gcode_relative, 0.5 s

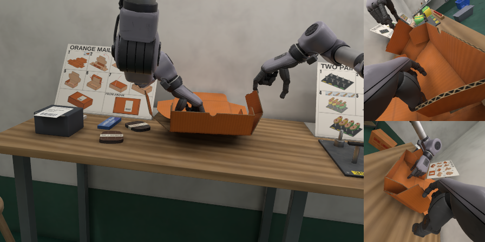R 404 -156 177, 22 1 -98, 29 95 7, 47, tips 15 3 123, 24 86 123, 5 44 74, -11 40 66, -27 38 60. L 399 99 52, 0 0 -100, -8 100 0, 49, tips 15 -3 125, 24 -90 126, 5 -44 74, -11 -41 66, -27 -38 59. Base. Camera -601 171 371, 96 -4 -29, -3 -100 6

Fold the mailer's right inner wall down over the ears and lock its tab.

T1 G91 G1 X0.0 Y0.1 Z2.8 A0.0 B0.0 C0.0 S27.2
T1 M100 (thumb) 0.2 10.6 -11.7
T1 M100 (index) -0.2 -10.3 -9.1
T2 G91 G1 X-6.8 Y-2.5 Z-35.5 A0.0 B0.0 C0.2 S48.7
